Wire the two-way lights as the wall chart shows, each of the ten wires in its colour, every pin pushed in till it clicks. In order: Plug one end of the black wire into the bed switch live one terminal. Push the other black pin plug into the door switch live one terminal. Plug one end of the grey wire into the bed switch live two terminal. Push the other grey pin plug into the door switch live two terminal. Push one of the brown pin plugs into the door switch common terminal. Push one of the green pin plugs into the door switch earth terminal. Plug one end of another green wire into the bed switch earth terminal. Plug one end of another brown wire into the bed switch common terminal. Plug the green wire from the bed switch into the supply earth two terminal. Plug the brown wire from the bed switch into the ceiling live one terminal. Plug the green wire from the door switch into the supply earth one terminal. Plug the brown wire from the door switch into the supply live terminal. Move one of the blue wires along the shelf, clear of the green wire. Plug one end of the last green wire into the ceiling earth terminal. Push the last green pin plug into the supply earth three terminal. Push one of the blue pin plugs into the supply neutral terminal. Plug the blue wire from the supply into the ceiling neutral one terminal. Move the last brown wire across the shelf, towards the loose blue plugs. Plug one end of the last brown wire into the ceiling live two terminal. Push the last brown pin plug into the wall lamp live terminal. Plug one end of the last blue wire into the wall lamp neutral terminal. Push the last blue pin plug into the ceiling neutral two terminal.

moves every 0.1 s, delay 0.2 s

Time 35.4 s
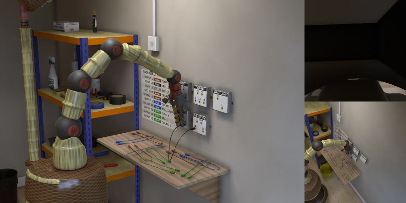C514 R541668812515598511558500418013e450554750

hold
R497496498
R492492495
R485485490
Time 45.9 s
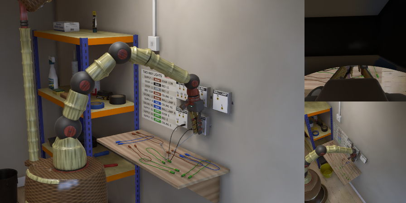C514 R562668779514598511559500419011e461557739

R508499505
R507498505
hold
R505498504
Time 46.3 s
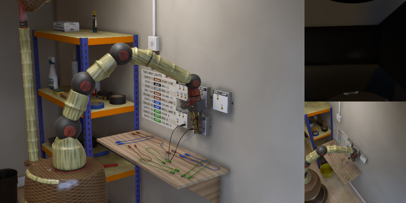C514 R563668780514598511559501419011e463559739

R502498502
R499498499
R498498499
R498498499
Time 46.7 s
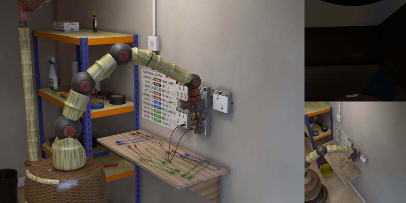C514 R563669780514598511559500419011e463559740

hold
hold
R498498499500501499510
hold
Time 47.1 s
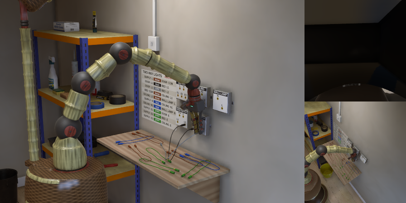C514 R563669780515598511559500419011e462558739

hold
R498498499501500500500
hold
hold
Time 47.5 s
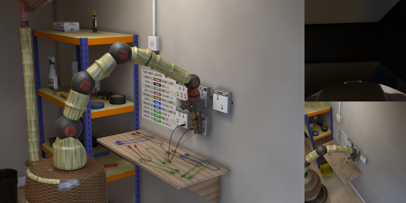C514 R563669780515598511558500419015e461558739

R496496499
R492491496
R484484490500497500500
R475477483499494500500
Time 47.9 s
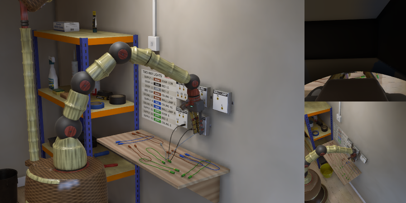C514 R562668779515598512558501419021e461557738

R468478488499490501509
R465484503498488502500
R465494523498486502500
R464502539498485502500
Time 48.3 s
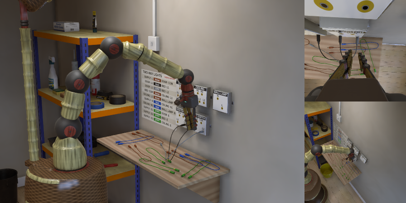C514 R552660775513598512567500425021e452551734

R462506547498484502500
R461506549498483502500
R460505549498483502500
R460505549498484502500
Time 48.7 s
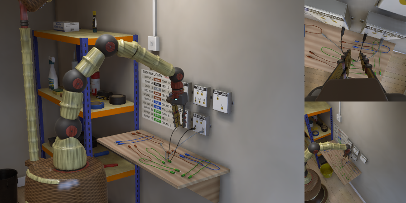C514 R537662792509599511582500442030e446549739

R460505550498484501500
R460506550498483501500
R460506550498483501500
R461506549499483502500
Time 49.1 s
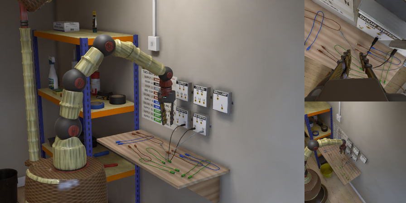C514 R520665813504600509593499464030e442549747

R464513545499483501500
R470526538498482501500
R480540526498482501500
R494550513498483501500
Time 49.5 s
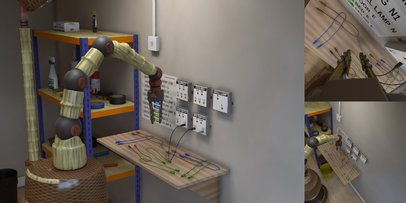C514 R504670833502600506599499488030e439552757

R510548503499487500500
R526538499500492500500
R532523499
R526512499
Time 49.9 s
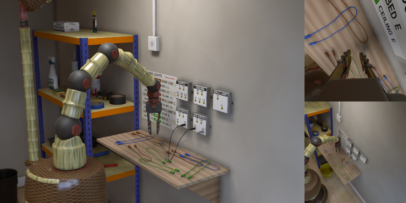C514 R503690839500600502599500511030e444561768

R515505499
hold
hold
hold
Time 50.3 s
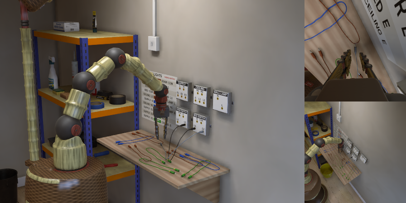C514 R513695839499600503599501512030e452568772

hold
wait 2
R501498498
hold
hold
